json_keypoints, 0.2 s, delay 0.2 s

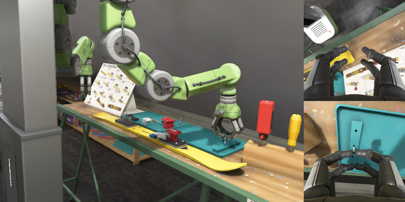R 540 -303 904, 14 1 -99, -13 99 -1, 3, tips 18 -10 130, 18 10 131, -18 7 130, -18 -7 130. L 327 464 988, 0 0 -100, 49 87 0, 35, tips 18 26 146, 18 -25 146, -18 -26 146, -18 25 146. Base. Camera -359 -856 1249, 65 73 -20, 75 -66 4
{"right": {"points": [523.3, -304.2, 1023.3, 541.6, -315.0, 904.6, 538.4, -291.8, 904.3], "thumb": [18.1, -9.8, 130.5], "index": [18.4, 9.5, 130.7], "middle": [-18.4, 7.4, 130.4], "ring": [-18.4, -7.4, 130.4]}, "left": {"points": [326.8, 463.5, 1108.1, 340.3, 487.9, 988.2, 313.3, 440.2, 987.9], "thumb": [18.1, 25.7, 146.4], "index": [18.4, -25.2, 146.5], "middle": [-18.4, -25.5, 146.1], "ring": [-18.4, 25.4, 146.3]}, "base": [0.0, 0.0, 0.000]}

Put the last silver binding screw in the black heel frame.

{"right": {"points": [506.9, -242.0, 1050.1, 525.4, -248.7, 931.2, 520.0, -228.7, 931.1], "thumb": [18.1, -8.7, 129.9], "index": [18.4, 7.8, 130.0], "middle": [-18.4, 7.2, 129.9], "ring": [-18.4, -7.2, 130.0]}, "left": {"points": [326.9, 463.5, 1108.0, 340.5, 488.1, 988.1, 313.3, 440.0, 987.9], "thumb": [18.1, 25.8, 146.1], "index": [18.4, -25.4, 146.8], "middle": [-18.4, -25.6, 146.0], "ring": [-18.4, 24.9, 146.4]}, "base": [-0.2, 0.0, 0.000]}
